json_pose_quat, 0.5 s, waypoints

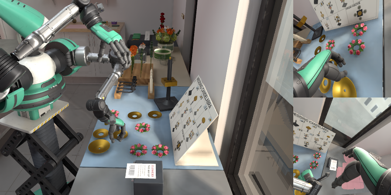R 452 -40 469, -1 0 -100, 100 0 -1, 96, tips 15 -12 123, 21 106 124, 4 106 125, -13 107 122, -28 104 102. L 408 19 59, -6 -12 -99, -49 -86 14, 18, tips 15 -30 125, 24 -63 125, 6 -63 125, -10 -40 66, -22 -39 60. Base. Camera 835 -762 743, -30 84 -46, 94 34 1
{"right": {"position": [0.452, -0.040, 0.469], "rotation": [0.002, -0.707, -0.707, 0.003], "gripper": 0.096, "thumb": [0.015, -0.012, 0.123], "index": [0.021, 0.106, 0.124], "middle": [0.004, 0.106, 0.125], "ring": [-0.013, 0.107, 0.122], "little": [-0.028, 0.104, 0.102]}, "left": {"position": [0.408, 0.019, 0.059], "rotation": [0.067, 0.964, -0.258, -0.014], "gripper": 0.018, "thumb": [0.015, -0.030, 0.125], "index": [0.024, -0.063, 0.125], "middle": [0.006, -0.063, 0.125], "ring": [-0.010, -0.040, 0.066], "little": [-0.022, -0.039, 0.060]}, "base": [0.000, 0.000, 0.000]}

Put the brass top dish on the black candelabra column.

{"right": {"position": [0.451, -0.040, 0.469]}, "left": {"position": [0.364, 0.026, 0.061], "rotation": [0.064, 0.921, -0.385, -0.022], "thumb": [0.015, -0.031, 0.124], "ring": [-0.010, -0.041, 0.066], "little": [-0.021, -0.040, 0.060]}}
